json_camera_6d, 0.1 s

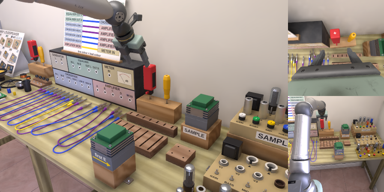R -25 -133 964, 31 61 73, 82 21 -53, 75. Camera 539, -3 -91 -41
{"arm": {"position": [-0.025, -0.133, 0.964], "rotation": [0.478, -0.765, 0.433, 0.821, 0.213, -0.530], "gripper": 0.075}}

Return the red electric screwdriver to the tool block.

{"arm": {"position": [-0.036, -0.132, 0.947], "rotation": [0.480, -0.761, 0.436, 0.821, 0.215, -0.529], "gripper": 0.075}}
